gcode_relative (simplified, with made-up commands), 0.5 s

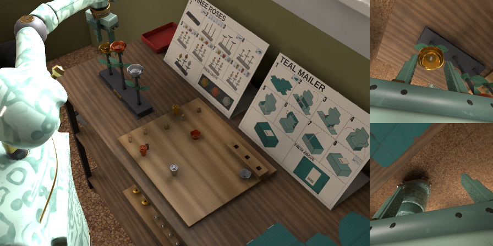R 521 -355 226, 0 0 -100, 0 -100 0, 110. L 239 766 178, 0 1 -100, 71 -70 0, 52. Base. Camera 312 -566 1127, 11 67 -73, 99 -17 -1

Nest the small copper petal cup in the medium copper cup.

T2 G91 G1 X78.3 Y-31.3 Z35.6 A-0.1 B-0.2 C-8.5 S52.1
